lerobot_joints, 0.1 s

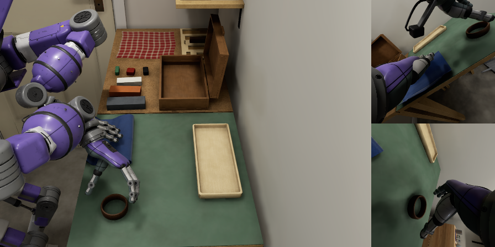R joints 153 39 -117 125 -116 106 -105, 492 -236 913, -11 -63 -77, 98 -17 0, 96, tips 15 -12 123, 21 106 124, 4 106 125, -12 107 122. L joints 142 15 -100 139 62 -99 125, 385 -18 870, 9 1 -100, -100 -2 -9, 30, tips 55 -104 74, 27 -144 97, 4 -154 102, -17 -144 98. Torso joints 281. Base. Camera 649 -789 1634, 4 75 -66, 100 -4 2
{"right_j1.pos": 153.4, "right_j2.pos": 39.1, "right_j3.pos": -117.1, "right_j4.pos": 124.5, "right_j5.pos": -116.3, "right_j6.pos": 105.6, "right_j7.pos": -104.6, "right_grip.pos": 100, "right_thumb_x.pos": 14.6, "right_thumb_y.pos": -12.4, "right_thumb_z.pos": 122.9, "right_index_x.pos": 20.8, "right_index_y.pos": 105.9, "right_index_z.pos": 124.1, "right_middle_x.pos": 4.3, "right_middle_y.pos": 106.1, "right_middle_z.pos": 125.4, "right_ring_x.pos": -12.3, "right_ring_y.pos": 106.5, "right_ring_z.pos": 121.8, "left_j1.pos": 141.6, "left_j2.pos": 14.7, "left_j3.pos": -100.0, "left_j4.pos": 139.4, "left_j5.pos": 61.8, "left_j6.pos": -99.2, "left_j7.pos": 125.3, "left_grip.pos": 31, "left_thumb_x.pos": 55.3, "left_thumb_y.pos": -103.7, "left_thumb_z.pos": 74.3, "left_index_x.pos": 26.8, "left_index_y.pos": -143.7, "left_index_z.pos": 96.7, "left_middle_x.pos": 4.3, "left_middle_y.pos": -153.9, "left_middle_z.pos": 101.7, "left_ring_x.pos": -17.3, "left_ring_y.pos": -144.4, "left_ring_z.pos": 97.6, "t1.pos": 281.0, "forward.pos": 0.0, "left.pos": 0.0, "turn_left.pos": 0.0}

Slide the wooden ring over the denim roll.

{"right_j1.pos": 153.1, "right_j2.pos": 39.0, "right_j3.pos": -117.3, "right_j4.pos": 124.5, "right_j5.pos": -116.5, "right_j6.pos": 105.5, "right_j7.pos": -104.4, "right_grip.pos": 100, "right_thumb_x.pos": 14.6, "right_thumb_y.pos": -12.4, "right_thumb_z.pos": 122.9, "right_index_x.pos": 20.8, "right_index_y.pos": 106.1, "right_index_z.pos": 123.7, "right_middle_x.pos": 4.3, "right_middle_y.pos": 106.7, "right_middle_z.pos": 125.1, "right_ring_x.pos": -12.2, "right_ring_y.pos": 106.6, "right_ring_z.pos": 121.8, "left_j1.pos": 141.5, "left_j2.pos": 10.4, "left_j3.pos": -111.6, "left_j4.pos": 139.8, "left_j5.pos": 49.2, "left_j6.pos": -104.0, "left_j7.pos": 136.6, "left_grip.pos": 32, "left_thumb_x.pos": 55.3, "left_thumb_y.pos": -103.7, "left_thumb_z.pos": 74.3, "left_index_x.pos": 26.9, "left_index_y.pos": -143.6, "left_index_z.pos": 96.7, "left_middle_x.pos": 4.3, "left_middle_y.pos": -153.4, "left_middle_z.pos": 101.6, "left_ring_x.pos": -17.9, "left_ring_y.pos": -143.7, "left_ring_z.pos": 98.3, "t1.pos": 283.2, "forward.pos": 0.0, "left.pos": 0.0, "turn_left.pos": 0.0}
